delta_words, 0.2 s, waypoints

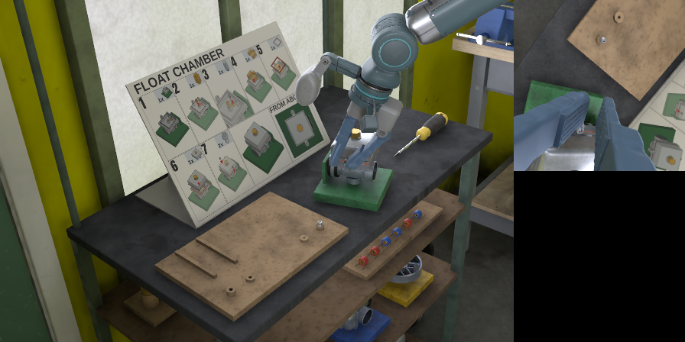R 113 621 1043, -34 93 13, -88 -36 32, 13. Base. Camera 745, -3 52 85, 100 7 0

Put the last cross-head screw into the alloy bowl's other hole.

R left 26 down 39 near 34 ccw 4 B500500500
